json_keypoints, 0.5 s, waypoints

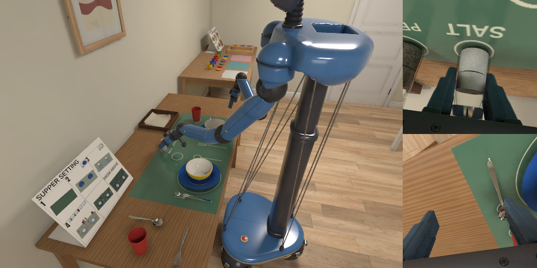R 302 -531 901, 22 -11 -97, 22 97 -6, 92. L 682 -45 801, 69 -12 -72, 18 98 1, 38. Base. Camera 126 1085 1719, 21 -80 -56, -97 -25 -1
{"right": {"points": [275.4, -518.3, 1017.9, 289.6, -585.6, 904.7, 313.7, -476.4, 898.3]}, "left": {"points": [599.2, -30.2, 886.5, 687.0, -16.1, 800.7, 676.5, -73.3, 800.4]}, "base": [0.0, 0.0, 0.000]}

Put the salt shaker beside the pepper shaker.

{"right": {"points": [275.2, -518.2, 1017.9, 289.4, -585.6, 904.8, 313.6, -476.4, 898.3]}, "left": {"points": [599.4, -30.2, 886.1, 688.4, -8.7, 800.4, 675.3, -80.6, 799.9]}, "base": [0.2, 0.1, 0.000]}
